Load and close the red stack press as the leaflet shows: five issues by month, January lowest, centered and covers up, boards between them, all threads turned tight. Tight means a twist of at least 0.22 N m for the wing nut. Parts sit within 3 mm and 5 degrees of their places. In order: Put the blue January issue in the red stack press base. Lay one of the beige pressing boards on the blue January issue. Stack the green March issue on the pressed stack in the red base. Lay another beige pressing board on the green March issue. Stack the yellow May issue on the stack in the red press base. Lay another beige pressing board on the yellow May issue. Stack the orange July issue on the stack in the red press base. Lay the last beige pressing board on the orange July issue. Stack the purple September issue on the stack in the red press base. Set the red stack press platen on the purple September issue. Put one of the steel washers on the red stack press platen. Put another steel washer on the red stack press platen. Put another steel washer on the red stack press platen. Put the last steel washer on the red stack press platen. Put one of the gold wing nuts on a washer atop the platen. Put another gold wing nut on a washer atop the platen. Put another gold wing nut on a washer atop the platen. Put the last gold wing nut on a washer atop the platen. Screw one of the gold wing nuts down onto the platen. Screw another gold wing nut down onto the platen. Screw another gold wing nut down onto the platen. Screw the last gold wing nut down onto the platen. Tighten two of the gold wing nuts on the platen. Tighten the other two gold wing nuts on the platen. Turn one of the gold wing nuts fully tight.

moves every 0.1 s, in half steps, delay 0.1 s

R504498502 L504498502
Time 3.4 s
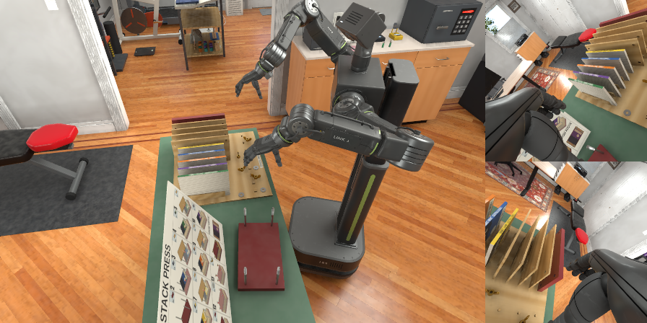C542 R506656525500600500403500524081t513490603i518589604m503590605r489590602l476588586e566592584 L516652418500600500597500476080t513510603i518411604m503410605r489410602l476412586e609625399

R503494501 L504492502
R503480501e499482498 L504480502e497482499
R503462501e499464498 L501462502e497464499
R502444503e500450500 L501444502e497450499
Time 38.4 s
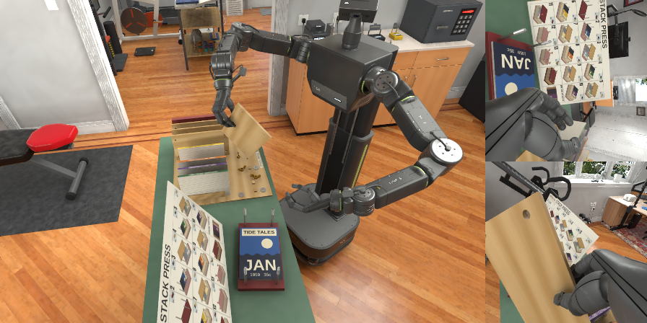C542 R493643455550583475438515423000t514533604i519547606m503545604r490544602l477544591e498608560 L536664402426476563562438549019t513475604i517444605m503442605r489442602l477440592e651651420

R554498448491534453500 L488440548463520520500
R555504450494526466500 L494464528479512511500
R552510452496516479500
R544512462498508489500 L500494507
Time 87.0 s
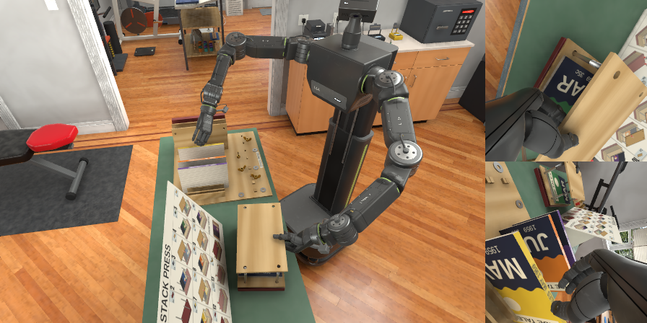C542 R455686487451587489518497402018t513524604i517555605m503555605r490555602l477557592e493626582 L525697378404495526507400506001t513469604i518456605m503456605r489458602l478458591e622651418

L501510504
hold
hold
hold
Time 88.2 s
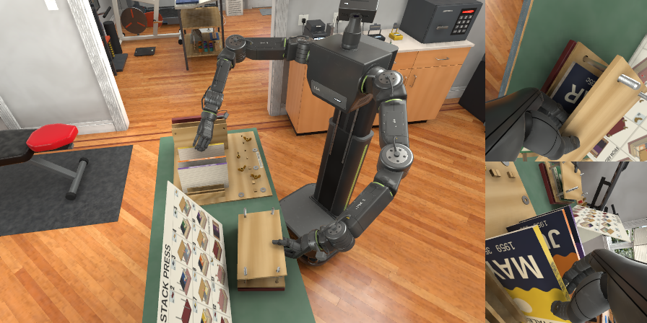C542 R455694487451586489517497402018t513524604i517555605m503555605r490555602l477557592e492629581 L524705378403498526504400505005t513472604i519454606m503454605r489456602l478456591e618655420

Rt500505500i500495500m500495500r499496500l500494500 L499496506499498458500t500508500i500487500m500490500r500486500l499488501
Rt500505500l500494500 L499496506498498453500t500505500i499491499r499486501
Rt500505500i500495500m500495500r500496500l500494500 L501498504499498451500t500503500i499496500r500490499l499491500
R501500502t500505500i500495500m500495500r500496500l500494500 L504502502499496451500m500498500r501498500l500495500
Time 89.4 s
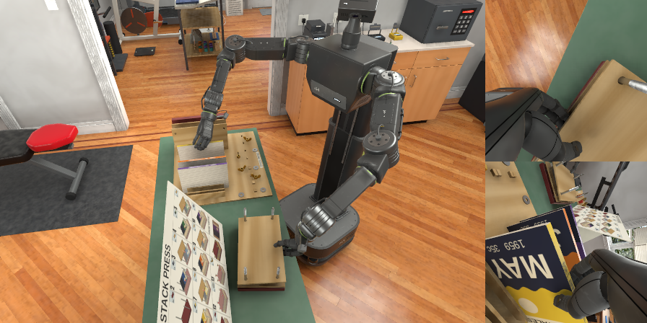C542 R455693487451586489517497402004t513531604i516547605m504548605r489548603l477544592e492629581 L529710378419554522446416506023t513479604i518443606m503443605r490442602l477441592e604642420

R503394501i501486494r501494497 L527504504
R501382502t502526487i501483493r500497499e505450508 L521500503
R501376502e507448507 L514500503
R502378503e508452505
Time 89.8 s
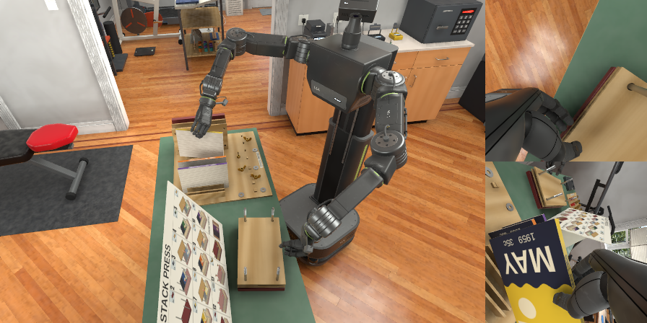C542 R455675487451586489517497402003t515533603i515550605m504547605r490544601l477544592e493622583 L533711378419554522446416506023t513479604i518443606m503443605r490443602l477441592e609642418

R504398502t500524488i502480491e506462498
R504422502
R501454502
R501478502t498524488i498482492m500493497r501497499
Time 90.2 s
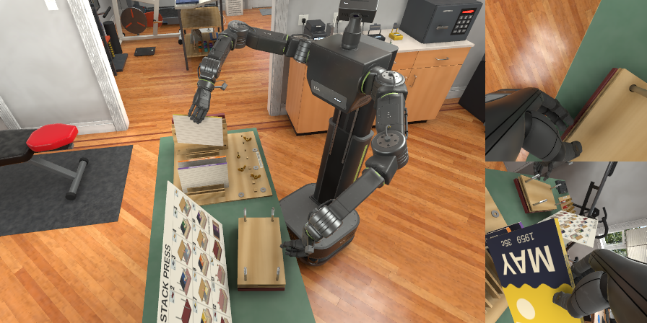C542 R455658487451586489517497402003t515533604i519549606m504547605r489545602l477544592e494614585 L534712378419554523446416506023t513479604i518443606m503443605r490443602l477441592e609642418

hold
hold
Ri503481492
hold
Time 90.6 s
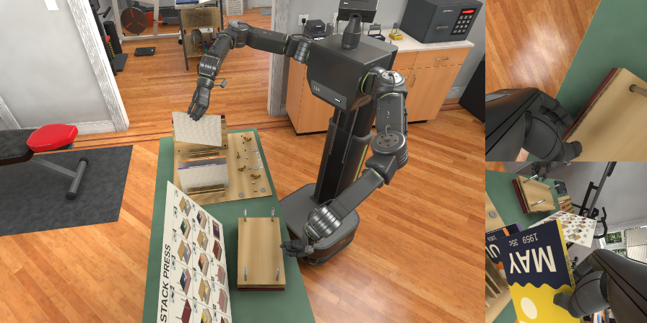C542 R455657487451586489517497402002t514533604i513549605m503547605r490543601l477544592e495614585 L533712378419554523446416506023t513479604i518443606m503443605r490443602l477441592e609642418

L502496503
Rt498525487i497484493m500494497r500496498
Ri496487494r500494497
R508496497499504496500 L505496504500498507500
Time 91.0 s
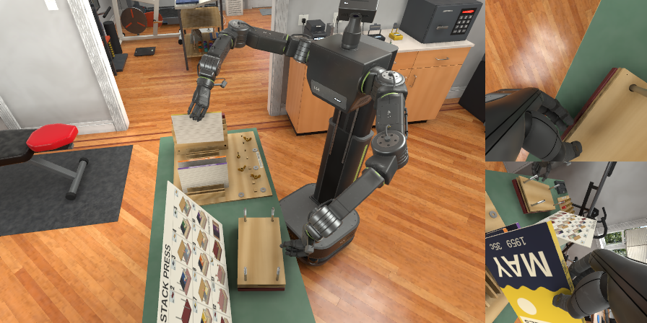C542 R455657487451586489517497402003t514531604i518547605m503547605r490546602l477544592e495614585 L533711378419554523446416506023t513479604i518443606m503443605r490443602l477441592e609642418

R518492488498508489500i499485493r501495498 L509492506500496514500e529494493
R536484472496516476500 L518486510501492531500e565492486
R554476455495526463500 L525478517501490549500
R569470441493536452500 L532468520501488564500
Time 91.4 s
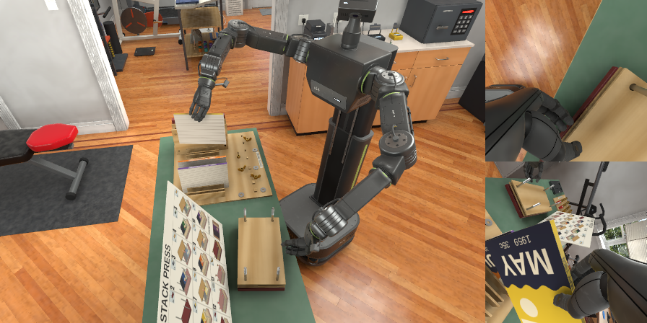C542 R459656484458590490511495401003t514532604i516549605m503547605r490544602l477544592e495613583 L534710379413545520455411504023t513478604i518443606m503443605r490443602l477441592e615641417

R576468434493540445500i501483492 L532454520498490573500
R574468435493542442500e510478434 L528436517488498577500
R567472442493542442500e511480436 L521420517478506576500
R560474449491544442500i494489495m501495498 L514406522466514572500
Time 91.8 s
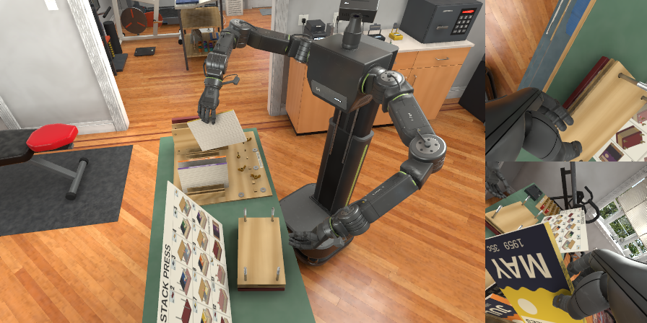C542 R472651472487599493485491402003t513530604i524545604m503546605r490546602l477544592e495609573 L539701382401505516495400505022t513478604i518443606m503443605r490443602l477441592e636643416

R554478455491544442500 L507396529457522566500i500499500r500499500
R551480457491544442500 L498392542447528558500
R549480458492542441500t501527487i497487494r501494497 L491392556442534550500t500501500m500499500l500499500
R549482458492542441500 L484392568436536544500
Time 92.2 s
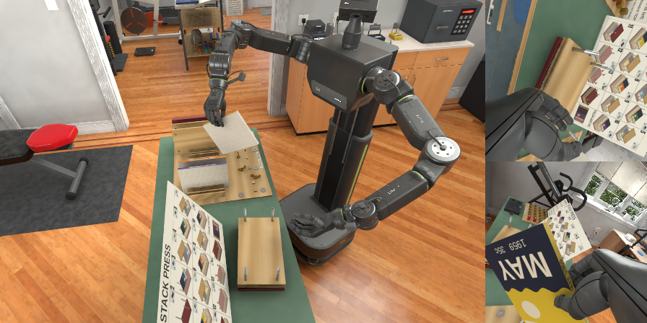C542 R482647463520597487457497410004t512531604i518548605m503547605r490545602l477544592e497607565 L539683388408476532533410527023t513478604i518443606m503443605r490442602l477441592e648648419

R552482459492542441500i499484493e508498468 L481392577432538539500
R550482460491544442500 L479394581431538538500t500501500i500499500m500499500r500499500l500499500
R551482462491544442500 L479396578434536534500
R553486461492542443500 L483410569443532530500
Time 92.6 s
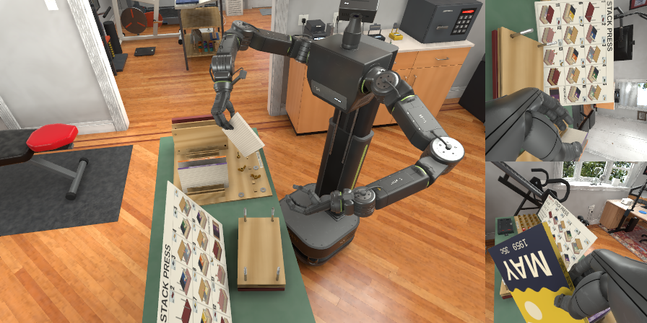C542 R492644455547584474437512423004t512532604i517549605m503547605r490544601l477544592e498607560 L537665401425475560560436548025t512480604i518442606m503442605r490442602l477440592e651649420

R555490459492538448500 L487430554458524523500
R554496455494530458500 L493456533474516515500
R554504455496520472500 L498478518
R548508459497512485500e515496461 L500490507495504503500
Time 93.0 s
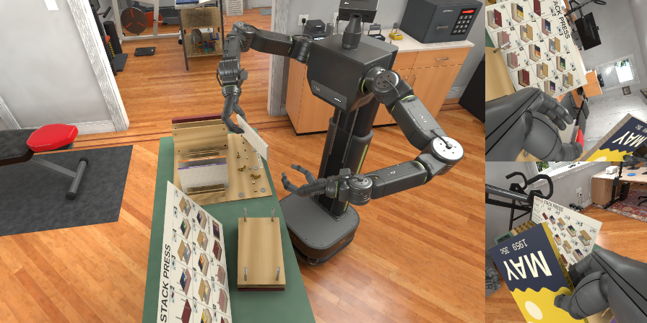C542 R501642446562567459428529437004t512532604i518549605m503547605r490544601l477544592e499607556 L535655410436482575573456552026t512480604i518441606m503441605r490441602l477439592e650649419

R537510469e514496467 L501496504
R522506483t502525488r500497498e510498475
Re504502488
R504500502
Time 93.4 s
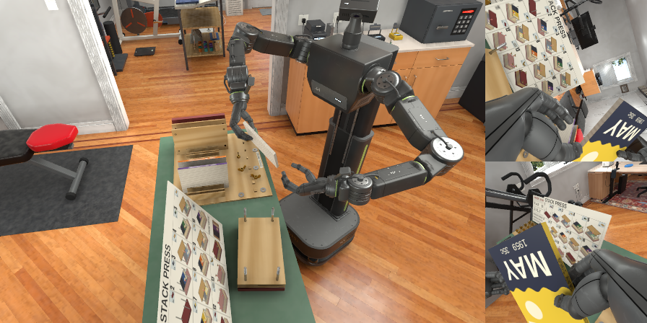C542 R507644440564564456427532440004t512532604i518549605m503547605r490544601l477544592e502606550 L535654410437482576574457551026t512480604i518441606m503441605r490441602l477439592e649649419

R502498503
hold
R501498502499500498500
hold
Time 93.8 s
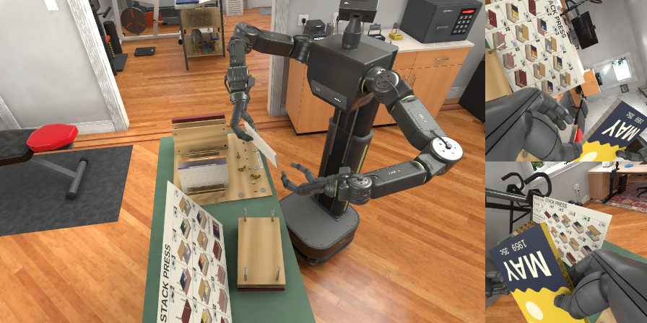C542 R507644440563564456427531440004t512532604i518549605m503547605r490544601l477544592e502606550 L535654410437482576574457551026t512480604i518441606m503441605r490441602l477439592e649649419

R501498504
hold
hold
hold
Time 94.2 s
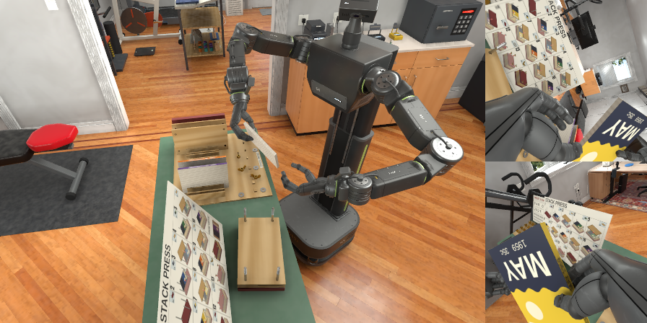C542 R507644440564563456427532439004t512532604i518549605m503547605r490544601l477544592e502606550 L535654410437482576574457551026t512480604i518441606m503441605r490441602l477439592e649649419

R502498506
hold
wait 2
L495502510503500501500
L489504517506500501500
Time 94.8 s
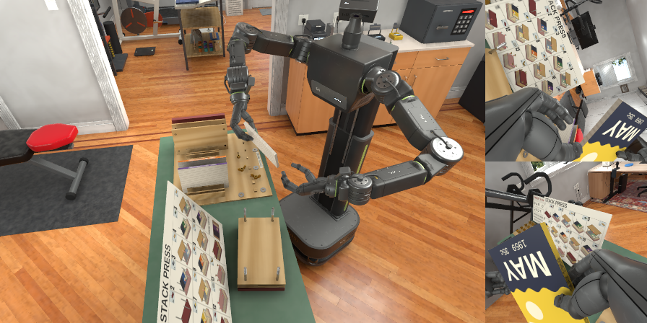C542 R507644440564563456427532439004t512532604i518549605m503547605r490544601l477544592e502606550 L535654410437482576574457551026t512480604i518441606m503441605r490441602l477439592e649649419

L480506528508502502500
L475506535510502501500e482508498
L470502541
L467494545504500499500t500498500i500504500m500503500r500503500l500502500
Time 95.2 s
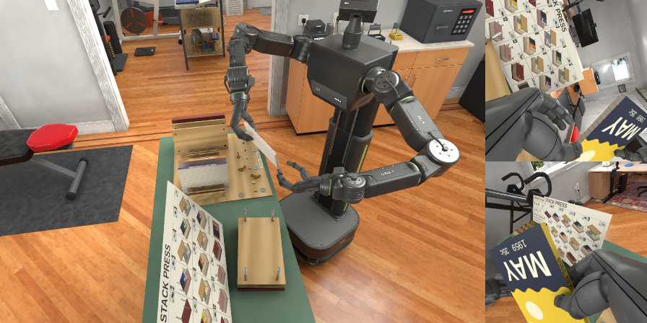C542 R507644440564563456427532440004t512532604i518549605m503547605r490544601l477544592e502606550 L531655414438478575575455548026t512480604i518441606m503441605r490441602l477439592e647650419

L466488546t500496500i500505500m500505500r500505500l500505500
L467486545i500506500m500505500r500506500
L474488536t500496501i500506500m500505500r500506500l500505500
Rt503525488i499483492r500498499 L483492525t500497501i500506500m500505500r500506500l500505500
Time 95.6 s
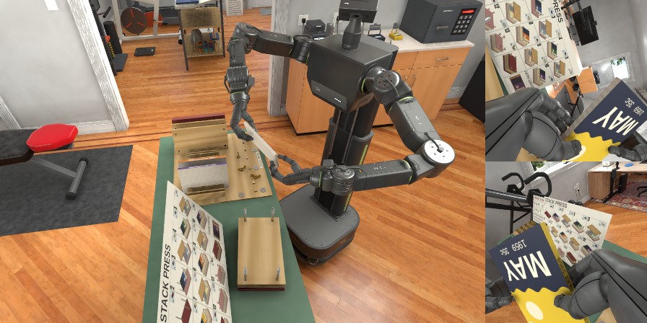C542 R507644440564563456427532439004t512532604i518549605m503547605r490544601l477544592e502606550 L525654422438477575575454548017t513476604i518447606m503446605r490446602l477444592e644650418

Lt500496500i500506500m500505500r500506500l500505500
Lt500494500i500507500m500505500r500506500l500505500
L501498504t500494500i500507500m500505500r500506500l500505500
Lt500496500i500504500m500505500r500505499l500505500
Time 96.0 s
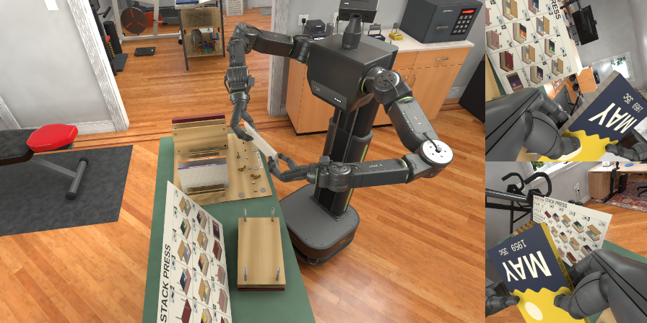C542 R507644440564563456427532439003t513532604i518549605m503547605r490544601l477544592e502606550 L524653424438477575575454548007t513472605i518453606m503452605r490453603l477450592e642650418

Lt500499499i500502499m500506500r500501499l500506500
Lt501485495i499509497m500502498r500503499l500507500
Lt503474489i499513494m500504497
Lt504465484i498516493m501505496r501504498
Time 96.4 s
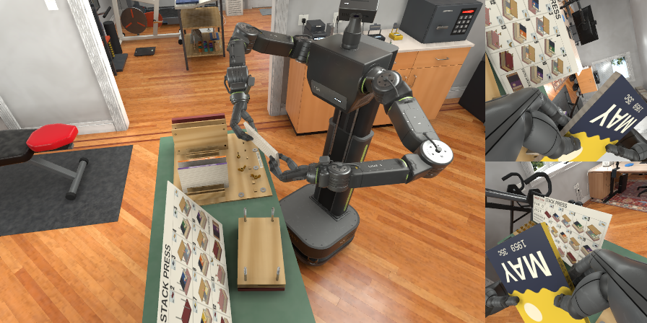C542 R507644441564563456427532439003t513532604i518548605m503547605r490545601l477544592e502606550 L524653424438477575575454548005t512473605i518456606m503455605r489456602l477457592e642650418

Lt504467484i498517492r501504498
Lr501504498l501503499
Li497519491
Lm500506497
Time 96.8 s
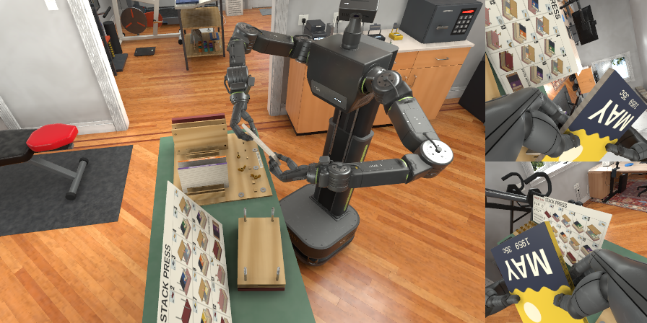C542 R507644440564563456427532440003t513532604i518549605m503546605r490544600l477544592e502606550 L524653424438477575575454548003t513471605i517455606m504455605r490456602l477458592e642650418

Rt501513496i499490497m500497499r500499500
Rt499500500i500499500m500500501r500501500
Rt500499500i500501500m500501500l500501500
Rt500498499i501501499m500502499r500502500l500502500
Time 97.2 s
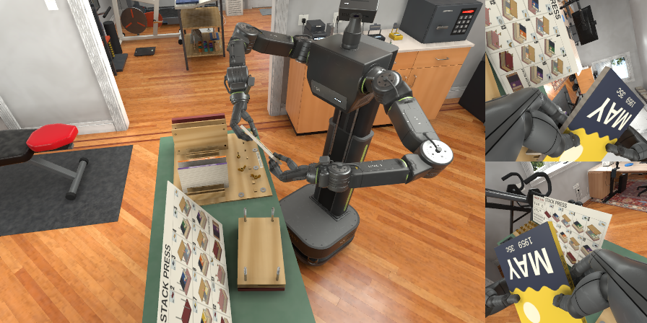C542 R507644441564563456427532440006t514531604i517551606m503547606r490544600l477544592e502606550 L524653424438477575575454548003t514470605i517454606m504455605r490457602l477459592e642650418

Rt500498499i500501499m500503499r500503500l500503500
Rt500498500i500502500m500503500r500504500l500504500 Lt501470485i499521490
Rt499493501i500506500m500507501r500508501l500509500
Ri500507500r500509501l499509500
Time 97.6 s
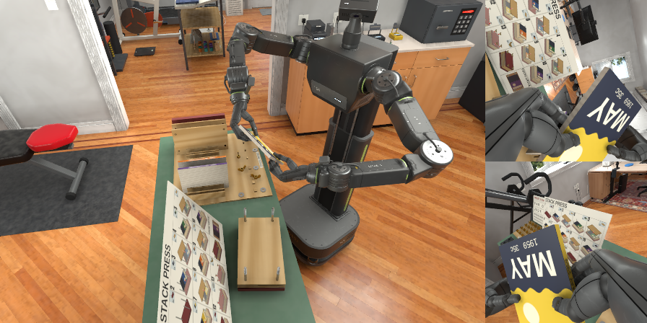C542 R507644440564563456427532439011t513528604i517553605m503550605r490548600l477548592e502606550 L524653424438477575575454548003t514470605i517454607m504455605r490457602l477460592e642650418

Ri500504500m500505500r500507501l500506500
Rt500498500i500499500r500504501l500505500
Ri500498500
hold
hold
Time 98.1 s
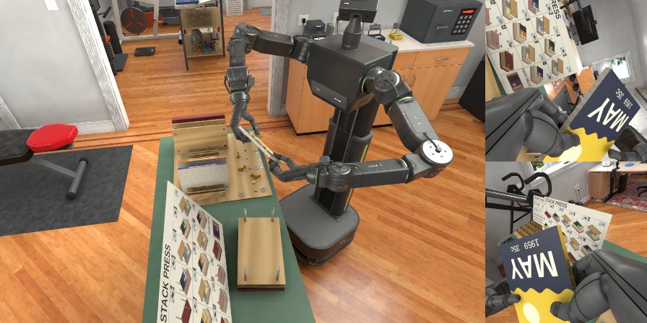C542 R507644440564563456427532439021t513523605i518557605m503556605r490556602l477558592e502606550 L524653424438477575575454548003t514470605i517454607m504455605r490458601l477460592e642650418

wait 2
R501496504
R494492509
R485484514 L503498501t500470485i498522490r500502499
R473478525501498504500 L507502493502498499500
R459476539502494511500 L514510481505496497500
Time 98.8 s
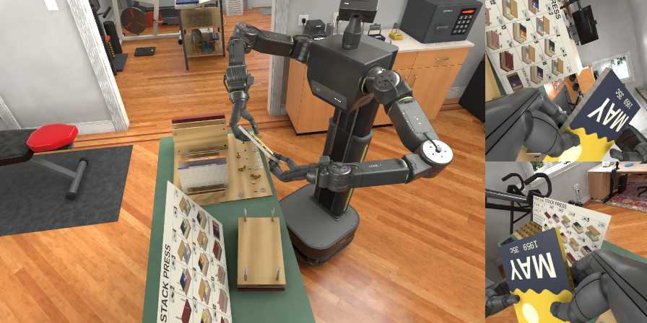C542 R506643441564563456427532439021t513522604i518556605m503556605r490556602l477558592e501606551 L524653423438477575575454548003t514470605i518454607m504455605r490457601l477460592e642650418

R446484559503484522500i500499500 L518522469513490491500
R435504580505472537500e482506553 L521536455523482485500
R427524600508460552500t500501500i500499500m500499500l500499500e479510564 L519546445531476478500
R423538612510452563500e479514574 L518552440537472473500
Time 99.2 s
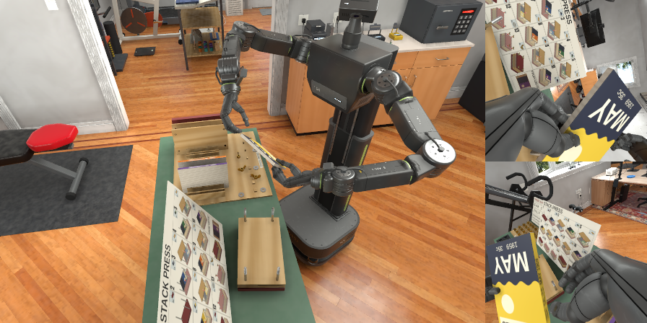C542 R498641450559571462429524434021t513522604i518556605m503556605r490556602l477558592e499606558 L526657418433475570570447548003t514470605i519454607m504455605r490457601l477460592e645650418

R420546619512448569500t500503500i500498500r500499500e480520580 L518556436541468471500
R419552622513448571500t500507498i500496499m500499499e484520582 L518558436541468471500
R419554622513448571500t500502500i500499500m500499500l500499500e488524584 L518560436541468471500
R421554623513446571500t500499500r500499500e493524588 L520560435539470472500t499470485
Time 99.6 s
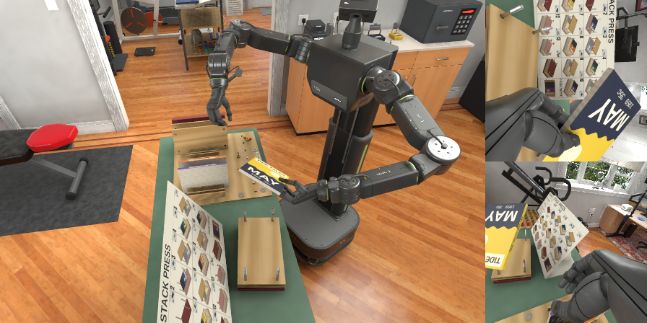C542 R483649470535592481445504416017t513525604i517554605m503555605r490556602l477557592e496609572 L529667406418474551551426544003t514470605i519454607m504455605r490457601l477460592e647647418

R422556625513446571500t500499500i500501500m500501500r500499500 L521562436537470473500
R422556625511446572500t500499500m500499500 L521564436536472474500
R422556625511446572500t500501500i500499500m501500500r500499500l500499500 L520564439534472475500
R422558625513446571500t500506499i500496499m500498500 L518562440534474475500
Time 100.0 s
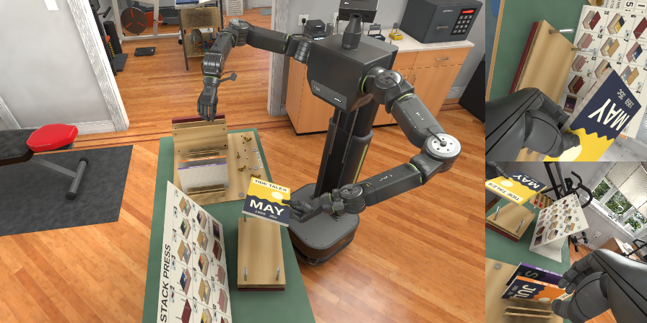C542 R468659491497600493475493403016t513526604i518554605m503555605r490555602l477556592e495614589 L531678394407479530531411532003t514470605i519454607m504455605r490457602l477460592e646644417

R428558616512452566500t500499500i500501500m500501500r500499500e518540586 L517552449529476479500
R439558600511458557500t500505499i500498500m500498500e519532569 L513538461522482483500
R455558574508468542500t500497501i500501501m500499501 L508524476514488488500
R473556546505480526500
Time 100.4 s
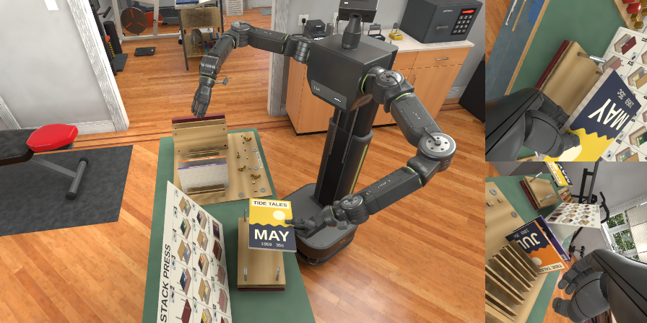C542 R454669511460592493507496400013t513528604i518553605m503554605r490554602l477556592e498621605 L534688384402487514515403519003t514470605i519454607m504455605r490457602l477460592e642643416

R488554525502492513500i500501500
R497552509502498506500 Ll502501499
R501544504
R501534502
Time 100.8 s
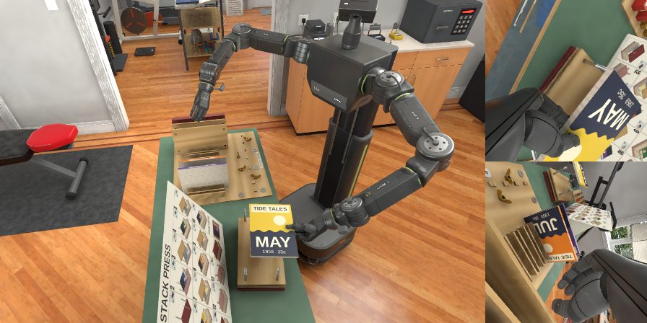C542 R450679517450586492516499401014t513526604i518553605m503553606r490553602l477556592e499625609 L534690382401490511512402516003t514470605i519454607m504455605r490457602l478459592e641643416

R501520502
Lt498470486m500505498l500500499
R504504502
hold
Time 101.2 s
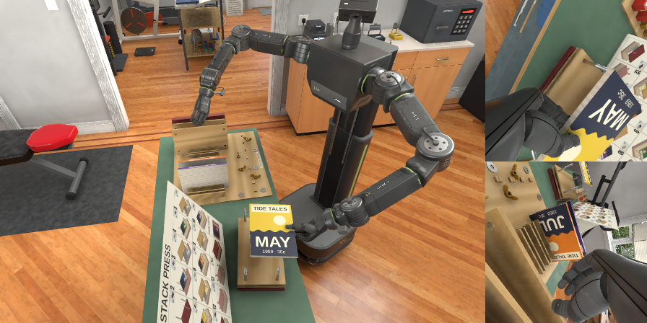C542 R450683517450586492516500401014t513526604i518553605m503553606r490553602l477556592e499627608 L534690382401490511512402516003t513470605i519454607m504455605r489457602l478459591e641643416

Ll500499500
R501498502
L502500503
R501506502 L504506502503500501500
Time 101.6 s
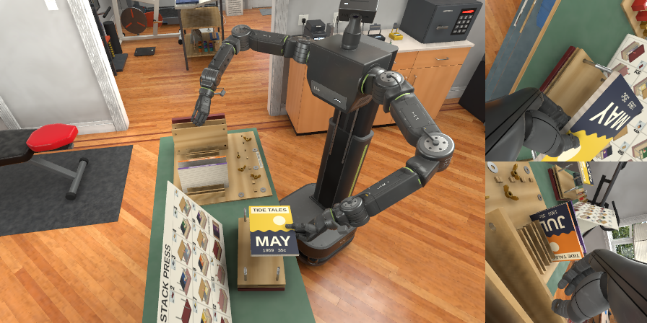C542 R450684517450586492516500401014t513526604i518553605m503553606r490553602l477556592e499627608 L534690382401490511512402516003t512471605i519455606m504455605r489456602l477457591e641643416

R503516501 L504514502507500500500t501469485i497520491
R503530501 L503528501511500498500
R503538501 L504544499514500496500
R503544501 L506560501513500491500e472520501
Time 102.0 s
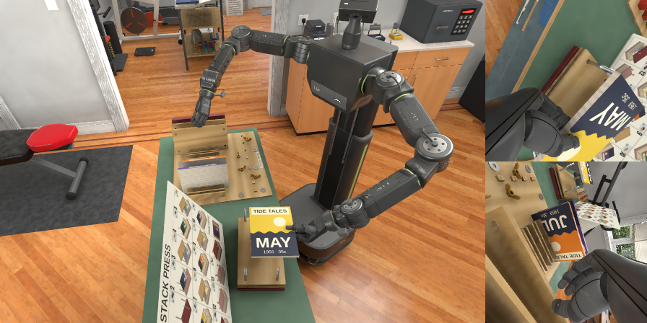C542 R450686517450586492516500401014t513526604i518553605m503553606r490553602l477556592e499627607 L534692382401490511512401513003t512471605i518455606m504455605r489456602l477457591e640644416

R503544501 L503568501508500487500e465518501
R503536501 L501568502505500485500
R501526502t500503500i500498500m500496499r500498500l500496500 L501564502502500484500t500476490i498515494m500504498r501502499
R502514503t500505500i500496500m500494499r500495500l500494500 L502550503500500488500t500491497i499505498m500501499r500501500
